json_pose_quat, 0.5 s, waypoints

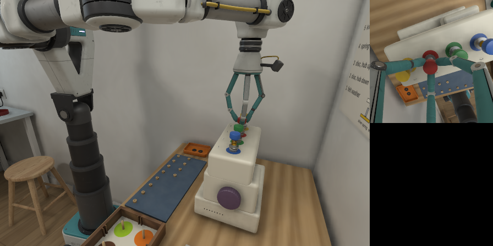R 665 -63 285, 0 0 -100, -87 -49 0, 21, tips 0 -18 199, 14 7 199, -15 8 199. Base. Camera 615 -671 500, -20 91 -36, 98 22 1
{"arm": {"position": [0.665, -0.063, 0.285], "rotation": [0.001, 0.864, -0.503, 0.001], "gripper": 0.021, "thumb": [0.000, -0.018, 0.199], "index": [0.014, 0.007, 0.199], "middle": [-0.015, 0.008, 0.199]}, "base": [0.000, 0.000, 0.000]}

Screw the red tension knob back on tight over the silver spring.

{"arm": {"position": [0.666, -0.062, 0.284], "rotation": [0.001, 0.443, -0.896, -0.002], "gripper": 0.007, "thumb": [0.000, -0.006, 0.195], "index": [0.000, -0.002, 0.194], "middle": [-0.001, -0.004, 0.193]}}
